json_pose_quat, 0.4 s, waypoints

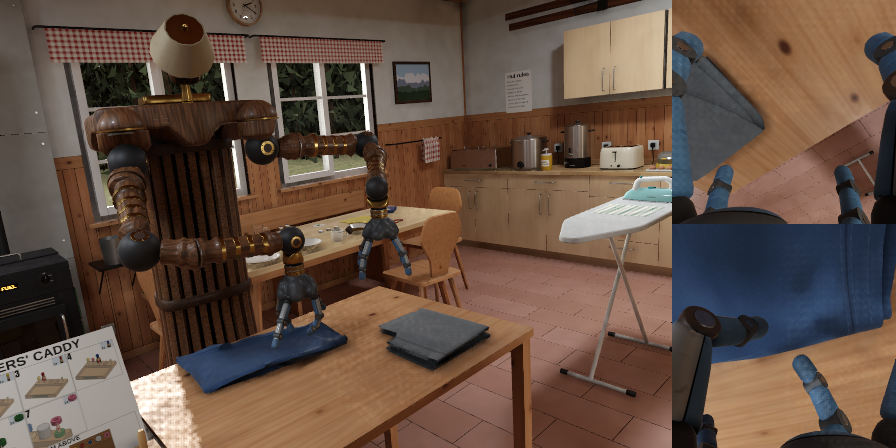R 543 85 884, 0 0 -100, 87 50 0, 44, tips 0 -36 178, 145 0 158, 0 27 177, -145 0 158. L 480 470 979, 0 0 -100, -98 -18 0, 195, tips 0 110 179, 110 0 179, 0 -110 178, -110 0 178. Base. Camera 1796 -564 1481, -82 53 -20, 56 82 -10
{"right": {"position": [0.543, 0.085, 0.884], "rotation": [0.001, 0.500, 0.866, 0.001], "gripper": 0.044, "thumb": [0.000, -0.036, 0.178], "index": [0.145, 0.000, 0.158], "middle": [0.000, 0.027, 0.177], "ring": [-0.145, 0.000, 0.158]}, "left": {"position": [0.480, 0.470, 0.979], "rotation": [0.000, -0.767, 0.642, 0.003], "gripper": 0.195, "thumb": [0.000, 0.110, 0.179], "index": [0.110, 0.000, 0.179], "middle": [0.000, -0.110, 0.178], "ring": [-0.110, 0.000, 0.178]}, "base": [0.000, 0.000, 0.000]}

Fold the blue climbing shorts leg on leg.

{"right": {"position": [0.521, 0.128, 0.880], "rotation": [-0.005, 0.290, 0.957, 0.001], "gripper": 0.046, "thumb": [0.000, -0.032, 0.178], "index": [0.146, 0.000, 0.157], "middle": [0.000, 0.032, 0.178], "ring": [-0.146, 0.000, 0.157]}, "left": {"thumb": [0.000, 0.110, 0.178], "middle": [0.000, -0.109, 0.179]}}
